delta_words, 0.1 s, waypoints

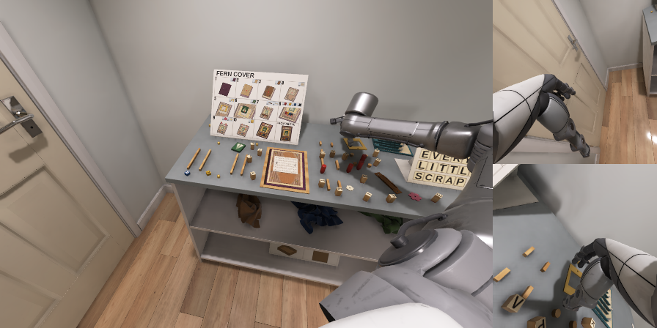R 437 479 716, 29 96 1, 16 -6 98, 72, tips 11 7 134, 25 95 136, 7 95 135, -11 43 71. L -616 234 0, 0 100 0, 48 0 -88, 104, tips 9 10 133, 25 -112 135, 7 -113 135, -11 -113 131. Base. Head -29 41. Camera 536, 0 66 75, 100 0 0

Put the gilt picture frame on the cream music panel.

R right 55 down 3 away 24 tipright 6 close 1t500500500i500500500m500500500r500500500 L right 0 B500500500 E504500
